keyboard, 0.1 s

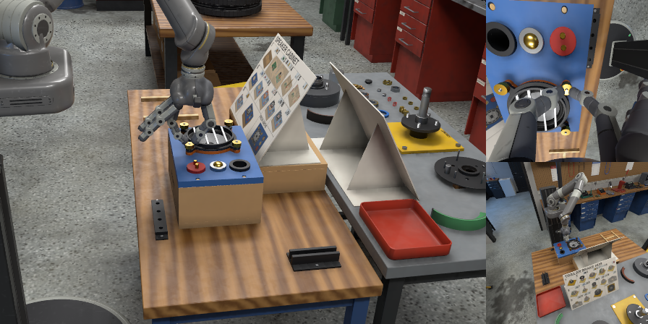R -112 698 1448, -4 100 -1, -99 -4 -16, 7, tips 0 -17 176, 30 124 157, 0 13 178, -30 125 157. Base. Camera 1694, 2 47 88, 100 -5 0

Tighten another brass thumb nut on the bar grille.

> r4 q1 z9
